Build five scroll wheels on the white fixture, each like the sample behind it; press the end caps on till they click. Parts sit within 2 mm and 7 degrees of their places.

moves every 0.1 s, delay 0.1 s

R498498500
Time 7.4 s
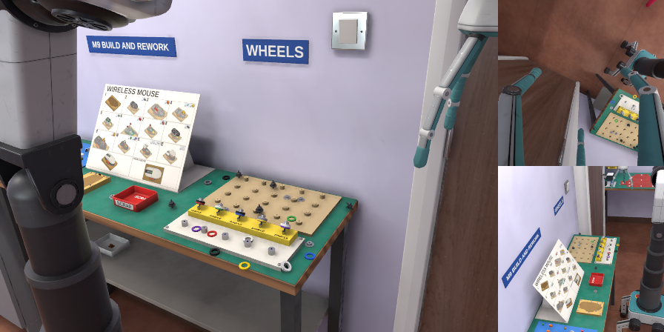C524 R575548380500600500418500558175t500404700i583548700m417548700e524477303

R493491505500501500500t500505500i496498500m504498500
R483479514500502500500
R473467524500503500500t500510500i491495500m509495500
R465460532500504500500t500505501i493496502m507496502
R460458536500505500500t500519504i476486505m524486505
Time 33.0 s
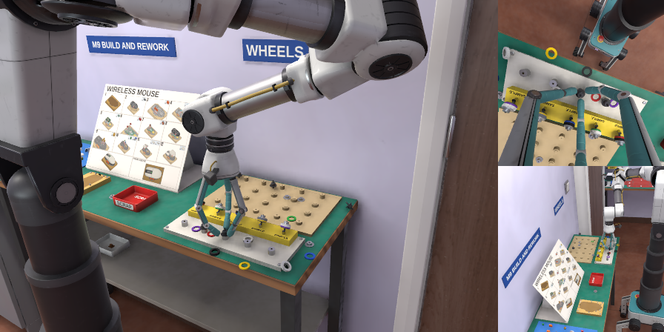C524 R481624452497600499424499565020t500484699i514508700m486508699e547513400

R500474503e505482499
R507467518501500499500i503502500m497502500e505475504
R515470535502500499500e503473509
R522476550502500499500
R525483557502500499500
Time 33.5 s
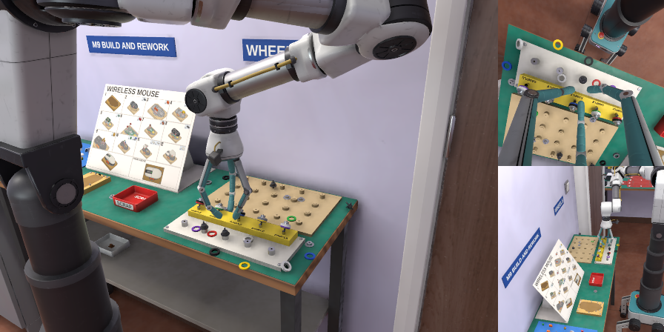C524 R484614459498600501424498565029t500479699i518510700m482510699e548506402

R526488560503500499500
R527492560503500499500
R527495561503500499500e490494523
R527497561503500499500e488495525
R528499561503500499500e486497527
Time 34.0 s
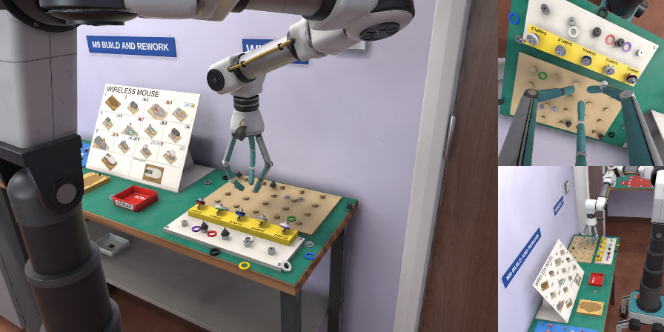C524 R497610484499600504424497565029t500479699i518510700m482510699e545501411

R527501561504500499500
R526505558504500499500
R523509552
R517513538503500499500
R509515523
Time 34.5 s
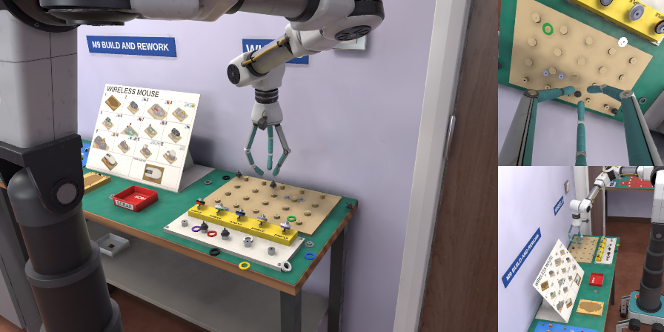C524 R510612509500600508424495564029t500479699i518510700m482510699e538502423

R504515510
R501511504
hold
hold
hold
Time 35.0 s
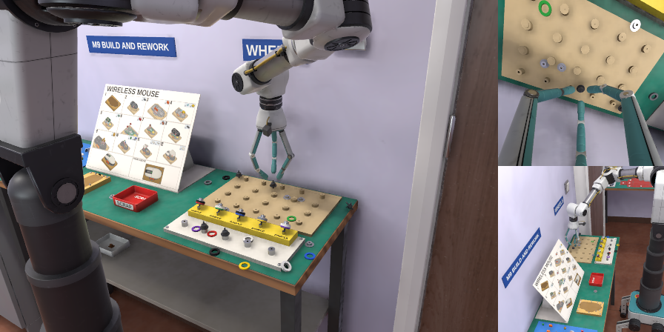C524 R512618514500600509424495564029t500479699i518510700m482510699e535507427

hold
R499506500500500499500
R499512500e495505505
R498516501
R498515501
R499512501
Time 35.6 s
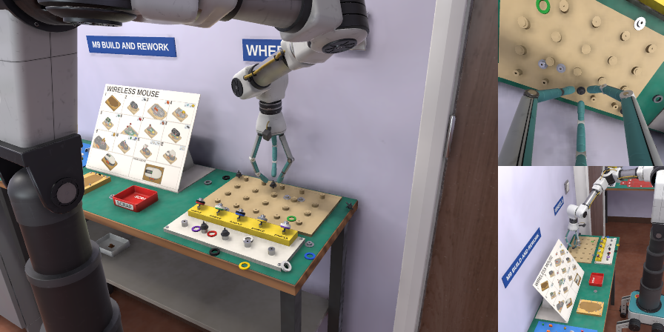C524 R512621514501600509423495564029t500479699i518510700m482510699e534508428

R499509500
hold
hold
hold
Rt500502500i497498500m502499500
Rt500504500i495497500m504497500
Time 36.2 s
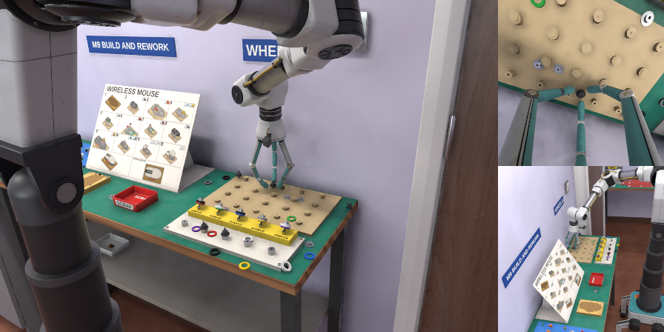C524 R512625514501600509424495564029t500479699i518510700m482510699e533510429

Rt500504500
Rt500504500i495497500m504497500
Rt500504500i495497500m504498500
Rt500504500i495497500m504498500
Rt500504500i495497500m504498500
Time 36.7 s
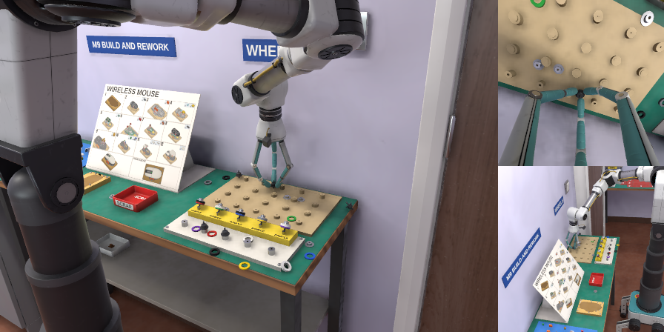C524 R512625514501600509424495564014t500485699i511506700m488507700e533510429

R499499499t500505500i499500499m505497500
Rt500502499i496498498m503498498
Rt500505498i491495496m508495496
Rt500508496i487492495m512492494
Rt500507497i490494496m510494496
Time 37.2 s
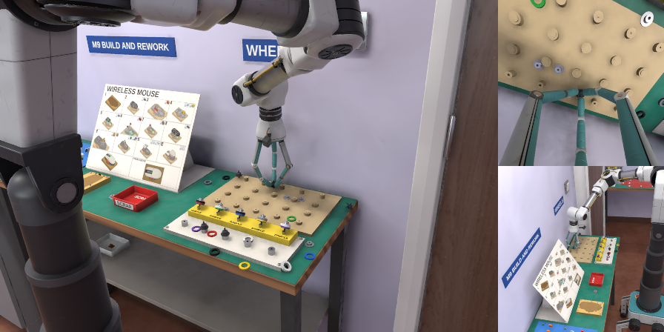C524 R512625514501600509424495564010t500487699i508505699m490506699e533510428

hold
Rm510494496
hold
Rt500507498i491494496m511493496
Ri490494496
R498493498t500508498i490493496
R498483495
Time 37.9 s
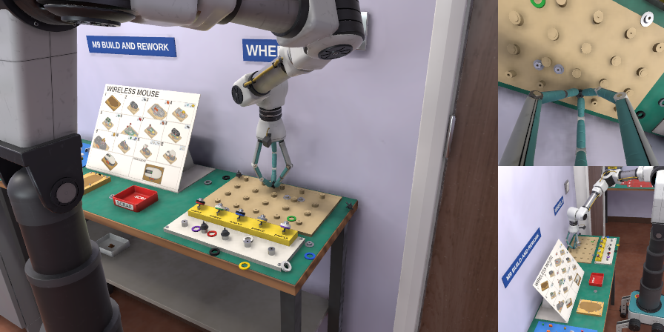C524 R512625514501600509424495564009t500488698i508505699m490506699e533510428

R495474484499498500500m512493495
R492470467498495500500t500509497i489493496m512492495
R488472451498493500500e525477471
R486476440498492499500e527480463
R484482435497492499500t500510497i488492495m513491495e524484463
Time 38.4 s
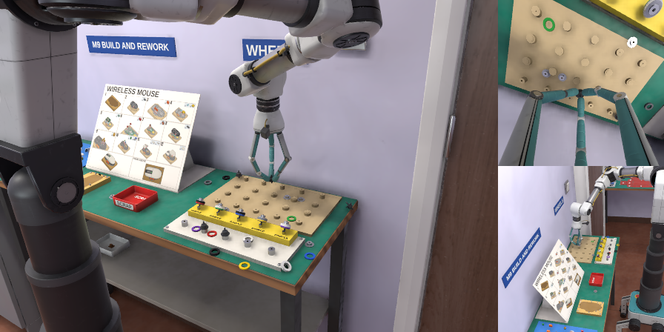C524 R510616505501600508421496561009t500488699i508504699m490506699e539504421

R483487433497492500500e522491460
R484490433497492500500m514492494e519493461
R483493433497492500500e517495461
R483495433497492500500e515497461
R483497433497492500500e513500461
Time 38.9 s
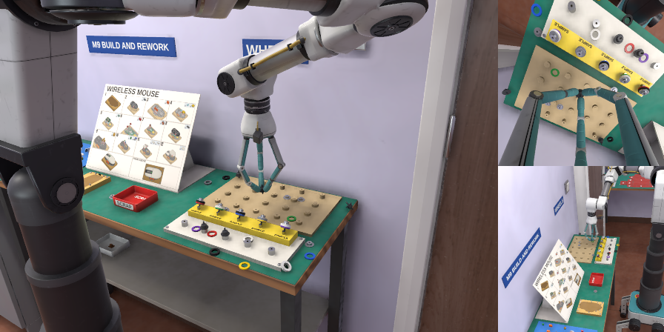C524 R503611476501600505414498551009t500488699i508504699m490506699e548499404

R484500434497492500500e511501462
R485503437497492500500
R487507447497493500500
R490512462498495500500
R493513478498497500500e501516483
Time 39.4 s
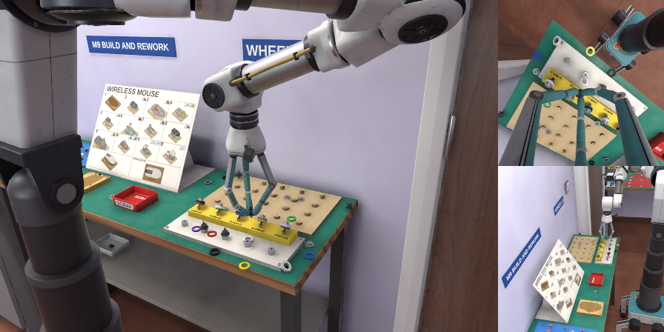C524 R495611449501600502409500540009t500488699i508504699m490506699e552500388

R496512491e500517487
R498508497m513491494e500513490
hold
hold
hold
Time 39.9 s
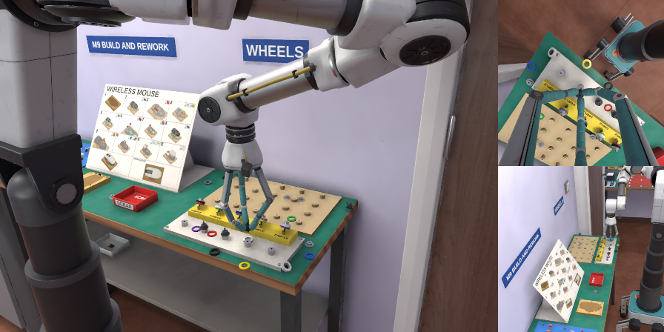C524 R494616443501600500408501538009t500488699i508504699m490505699e552506384

R498505500500500502500
R498510500500500503500
R498512499500500503500
R499512499
R498510500
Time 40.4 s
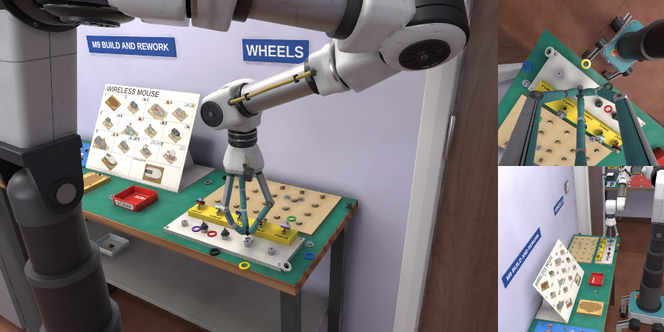C524 R494619443498600500408498538009t500488699i508504699m490505699e552507384

R498508500
R499506500
R499505500
R499504500
R499503500t500508498i491494497m510493496
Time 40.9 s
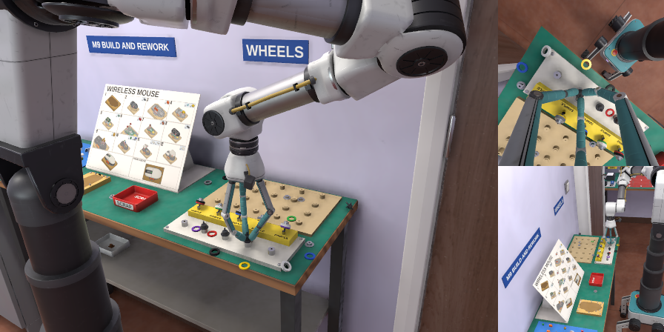C524 R494623443497600500408497538009t500488699i508504699m490505699e551509384

R499502500t500503499i497498499m503498499
Rt500499500i501500500m499500500
Rt500499500i501501500m499501500
Rt500498500i501501500m498501500
Rt500498500i502501500m498501500
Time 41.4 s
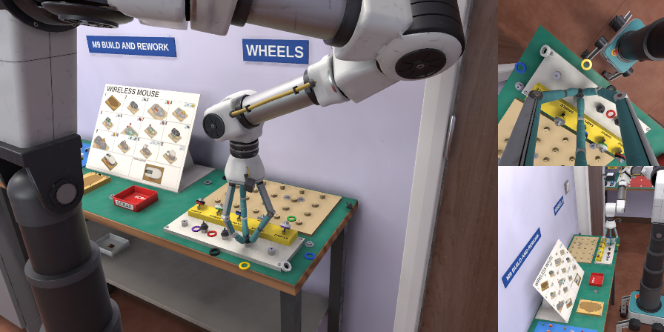C524 R494624443497600500408497538012t500486699i509505700m489506700e551510384

Rt500497500m498501500
Rt500498500i505503500m498501500
Rt500499500
Rm499501500
hold
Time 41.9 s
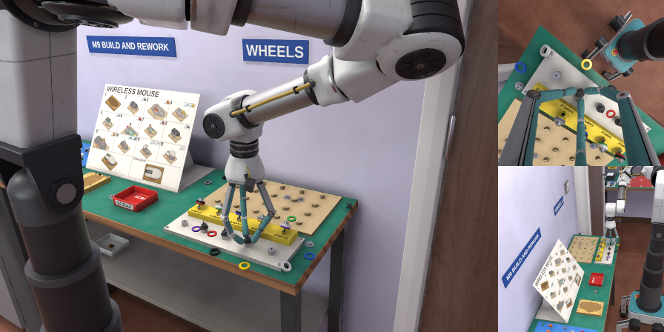C524 R494624443497600500408497538020t500483699i514508700m486508700e551510384

hold
R499486500t500496501i503502500m496502500
R502475501500502500500
R515470510501510500500t500497500m497502500
R531474520502519500500
R545481529503525500500e505482484
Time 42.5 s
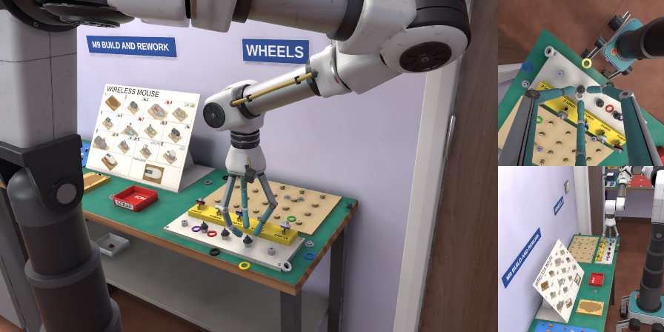C524 R495618444497600501409497541028t500479700i518510700m482510700e552507382

R552487533503526501500
R554492535503526501500
R554495535503526501500
R555496535503526501500
R555497535503525502500e500497504
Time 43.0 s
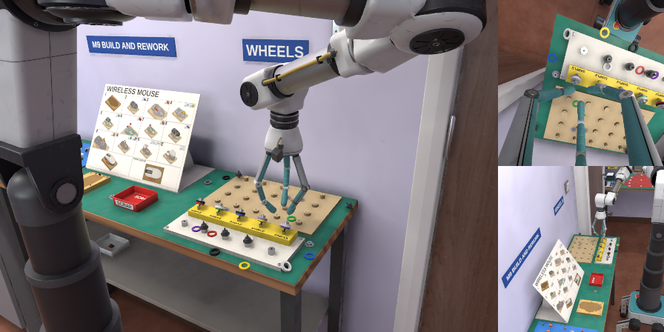C524 R517613458497600506431494572029t500479699i518510700m482510700e553501378

R555499535503525502500e499499509
R554500535503525502500e499499511
R554502535503525502500e498502514
R553504535503525502500e496506519
R551507533503525502500e495509521
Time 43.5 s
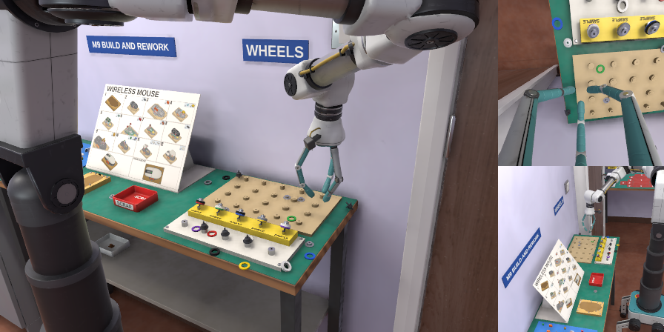C524 R542613472497599511462489592029t500479699i518510700m482510700e553501382

R545510531503523502500e494510522
R531514522503517501500
R518514514502510500500
R506513506501504500500
R501510502
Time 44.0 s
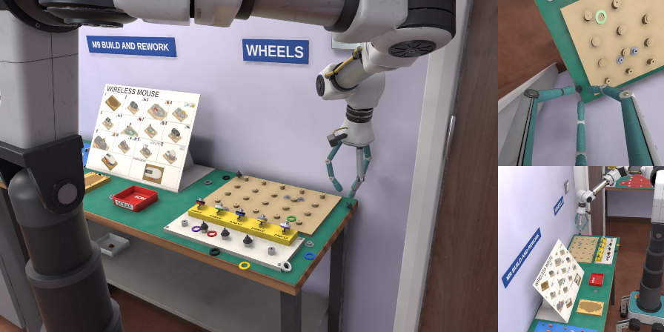C524 R560618484497599515491485598029t500479699i518510700m482510700e551505391

R499505501
hold
hold
hold
R498502499501505500500
R498505499502510500500
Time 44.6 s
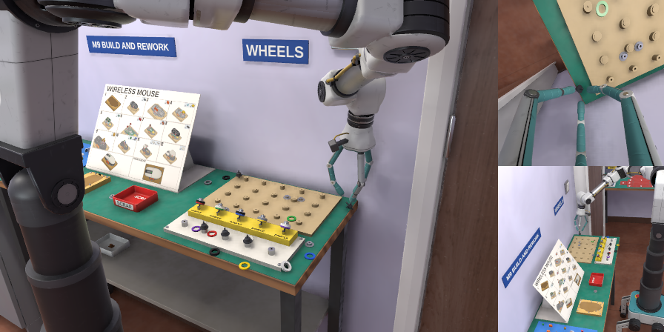C524 R561621485497599516492484598029t500479699i518510700m482510700e550506392

R498507498503513500500
R498507499503513499500
R498509500502510500500
R498512501
R499512502
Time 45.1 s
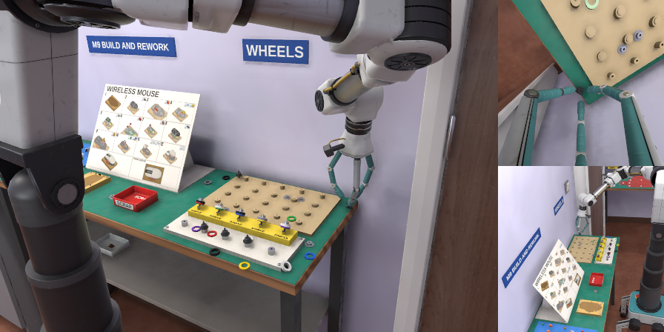C524 R561624485500598519508481598029t500479699i518510700m482510700e550509390

R499509502
R499505501
R499503499
R498501499
hold
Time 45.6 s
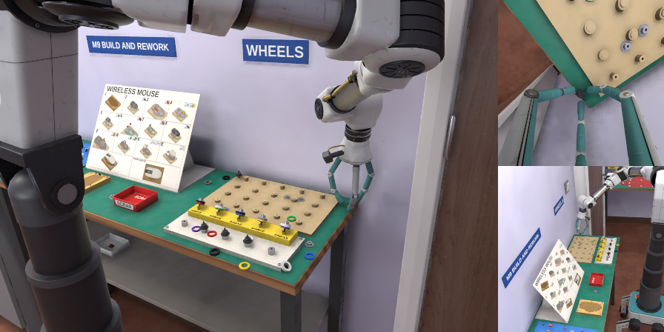C524 R561628485500598519510481598029t500479699i518510700m482510700e549511392

hold
Rt500505500i495497500m505497500
hold
Rt500505500i495497500m505497500
Rt500505500i495497500m505497500
Rt500505500i495497500m505497500
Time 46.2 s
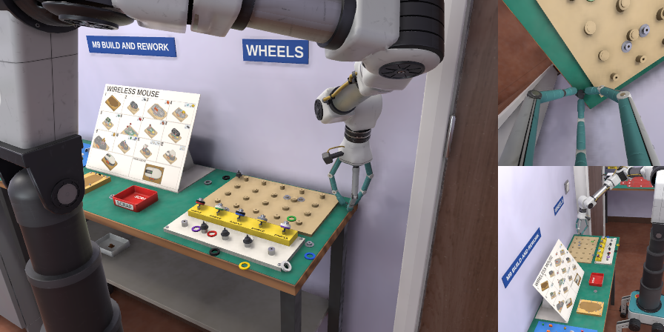C524 R561629485500598519510481598018t500484699i513508700m487508700e549512392

Rt500505500i499499500m505497500
Rt500503499i495497498m505497498
Rt500506497i490494495m510494495
Rt500510496i485491493m514491493
Rt500510496i487493495m513492494
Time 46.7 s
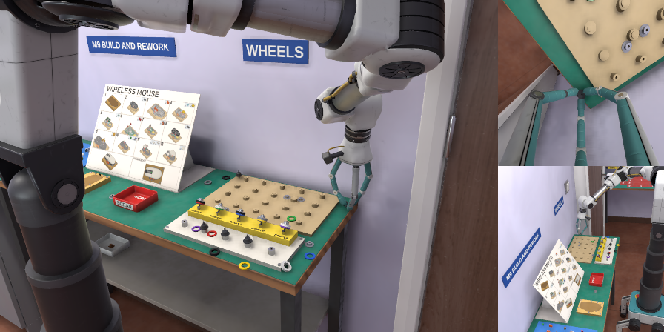C524 R561628485500598519510481598011t500488699i510505699m490506700e549511392

Ri489494496
hold
Rt500507498i491495497m510493496
Rt500505498i493496497m508494496
hold
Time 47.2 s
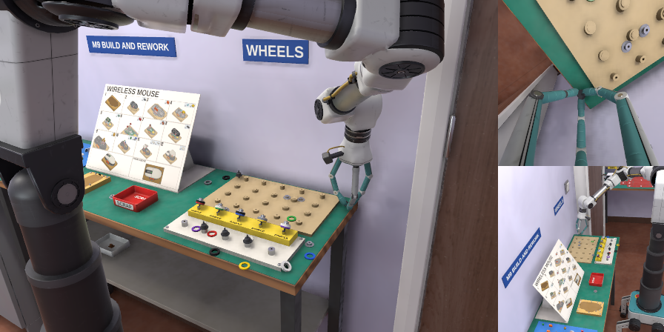C524 R561628485500598519510481598009t500488698i509505699m490506699e549511392

hold
R498497500m508494497
R496495501
R494492502
R492489502
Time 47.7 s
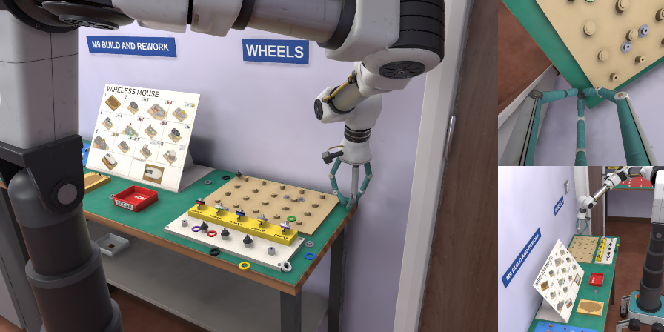C524 R560628485500598519510481598010t500488698i509505699m490506699e549511392

R490486501500500499500
R488484501e502491498
R487485500
R488488499
R491493498
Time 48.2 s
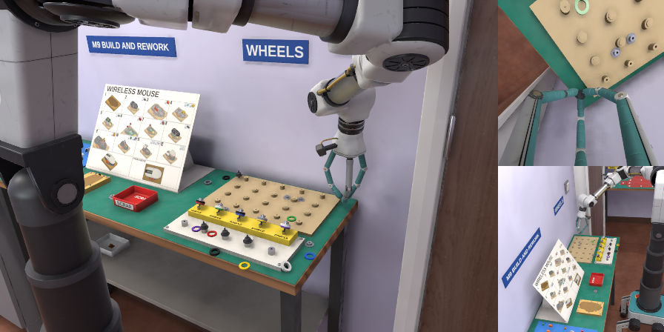C524 R557623486501598519509481598010t500488698i509505699m490506699e550508391

hold
Ri493497498m508493497
hold
hold
R489493499498499498500
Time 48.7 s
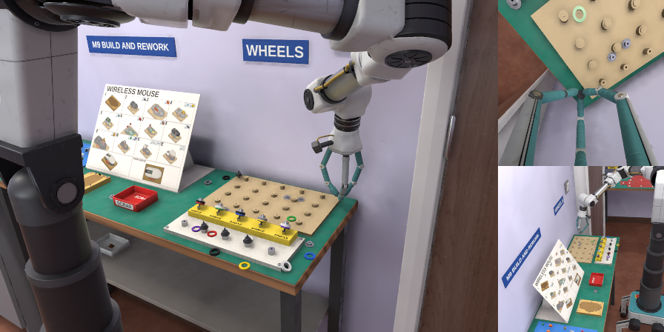C524 R555622486501598519509481598010t500488698i509505699m489505699e550508390

R477488498496499495500
R458489498494498491500
R445495498492498489500i494496498
R439504498491497488500e488506536
R443511499491497489500
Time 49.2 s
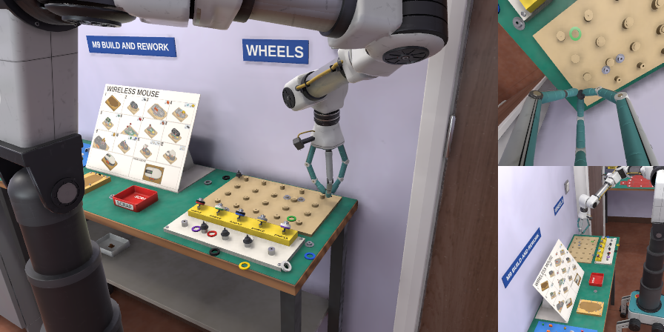C524 R544619485508599513506487599010t500488698i508505699m489505699e550507394

R458515499493498491500
R474517499
R488515498
R496511499t500505499i496497498m507495497
Rt500502499i499499499m502498499
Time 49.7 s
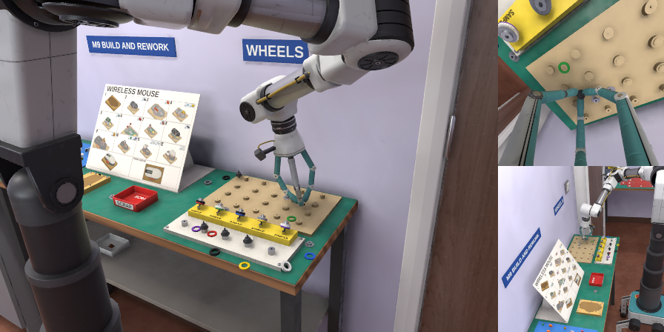C524 R528625485519598504503496600010t500487698i509505699m489505699e545512406

Rt500499500i501500500m499500500
Rt500499500i501501500m499501500
Rt500498500i502501500m498501500
Rt500498500i502501500m498501500
R499499500t500495500i505503500m495503500
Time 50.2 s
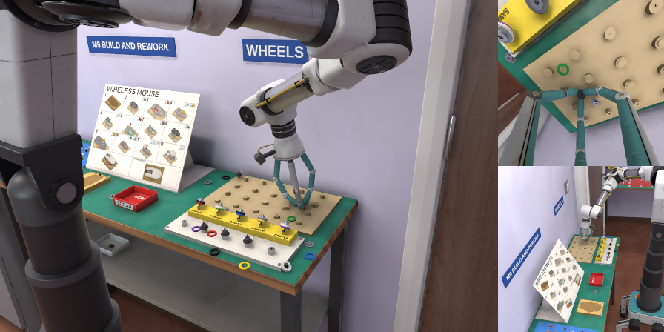C524 R528627485519598504503496600014t500486699i510506699m488506699e544513407

Ri506504500
Rt500497501m497503500
hold
hold
hold
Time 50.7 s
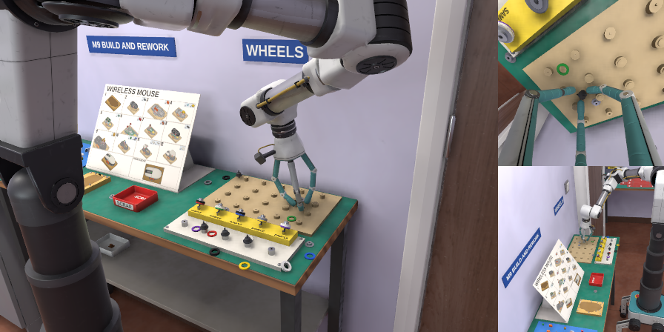C524 R528627485519598504503496600026t500480699i517510699m483510699e544513407

R498497499t500499500m499500500
R498488499500499501500i501500501
R499479499501499504500
R502475498502498510500
R505478497503497515500
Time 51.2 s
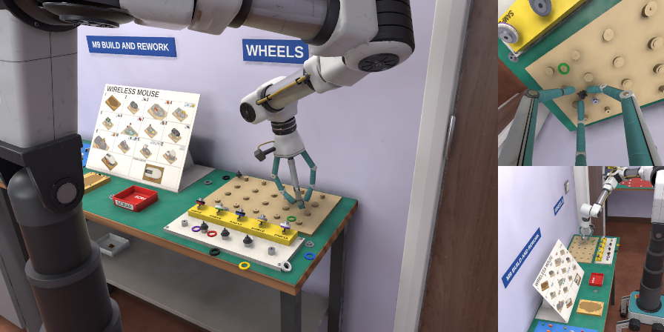C524 R528624485518598504502495600028t500480700i518510700m482510700e545511405

R507482497504495519500
R508487497504495521500e511489473
R508490497505495521500
R508492498505495521500
R508494498505495521500
